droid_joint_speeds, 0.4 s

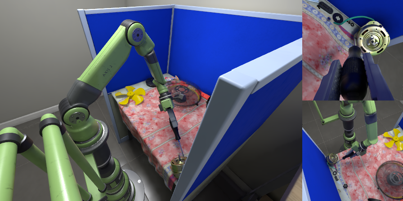R joints -3 46 111 -80 65 -103, 365 -153 146, -9 -73 -67, -61 -50 62, 31. Camera 47 -410 646, 42 63 -65, 83 -56 0

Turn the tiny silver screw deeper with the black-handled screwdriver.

[-0.02, 0.05, -0.05, 0.00, 0.15, 1.87, 1.00]
